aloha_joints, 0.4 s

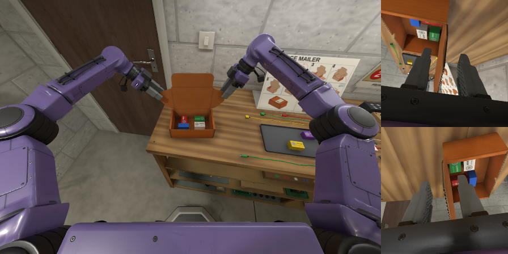R joints 98 33 94 61 -31 -108 -25, 628 -163 180, -1 42 -91, -100 -1 1, 40. L joints 103 38 79 63 -14 -90 -43, 628 147 174, 0 -67 -74, 100 0 0, 40. Torso joints 709. Base. Head 0 52. Camera 126 0 558, 61 0 -79, 0 -100 0
[1.798, 0.655, 1.373, 1.101, -0.243, -1.564, -0.759, 0.43, 1.717, 0.579, 1.644, 1.066, -0.549, -1.887, -0.442, 0.43, 0.709, 0.000, 0.000, 0.000, -0.001, 0.909]

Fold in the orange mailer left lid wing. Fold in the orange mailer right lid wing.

[1.787, 0.648, 1.368, 1.110, -0.257, -1.533, -0.770, 0.43, 1.703, 0.580, 1.639, 1.079, -0.568, -1.855, -0.454, 0.43, 0.709, 0.000, 0.000, 0.000, 0.001, 0.907]
